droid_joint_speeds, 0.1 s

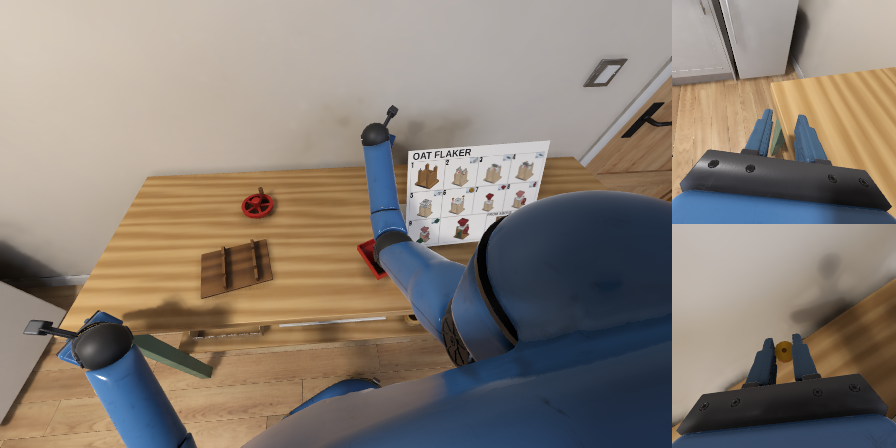R joints 23 40 78 -20 -66 -152, 723 -566 163, 57 -59 -57, -76 -65 -9, 25. L joints 9 -1 122 -28 -73 -151, 534 387 70, 61 55 -57, 67 -74 -1, 33. Torso joints 628. Base. Camera 97 -37 688, 55 -30 -78, -48 -88 0

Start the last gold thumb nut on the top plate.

[0.01, 0.16, 0.47, -0.10, -0.64, 0.07, 0.84, 0.00, 0.00, 0.00, 0.00, 0.00, 0.00, 0.65, 0.000, 0.000, 0.000, 0.00]
